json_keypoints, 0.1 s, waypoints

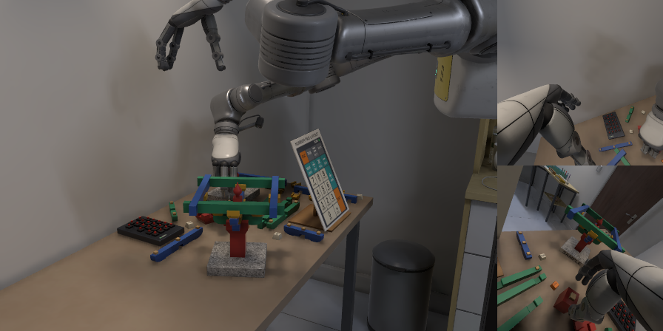R 610 75 869, 0 0 -100, -19 98 0, 47, tips 13 19 134, 25 83 135, 7 82 135, -11 43 71. L 644 210 1201, 0 0 -100, -100 0 0, 104, tips 9 10 133, 25 -112 135, 6 -113 135, -11 -113 131. Base. Camera 266 1170 1288, 25 -92 -29, -97 -26 0
{"right": {"points": [610.1, 74.8, 988.8, 616.4, 42.4, 868.7, 603.6, 108.2, 869.0], "thumb": [13.4, 19.2, 134.2], "index": [25.4, 82.7, 135.3], "middle": [6.8, 82.3, 135.0], "ring": [-11.0, 43.2, 71.1]}, "left": {"points": [644.7, 209.7, 1321.2, 582.6, 209.6, 1201.3, 706.3, 209.7, 1201.0], "thumb": [8.8, 10.0, 133.1], "index": [24.9, -112.4, 134.9], "middle": [6.5, -112.6, 135.3], "ring": [-11.3, -113.2, 131.3]}, "base": [0.0, 0.0, 0.000]}

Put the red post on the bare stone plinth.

{"right": {"points": [611.4, 73.9, 955.8, 616.5, 47.4, 835.7, 606.1, 101.4, 835.9], "thumb": [14.7, 26.1, 134.2], "index": [25.4, 75.8, 135.3], "middle": [6.8, 76.0, 135.0], "ring": [-11.0, 43.2, 71.6]}, "left": {"points": [644.6, 209.1, 1321.2, 582.6, 209.1, 1201.3, 706.3, 209.2, 1201.1]}, "base": [-0.6, 0.0, 0.000]}
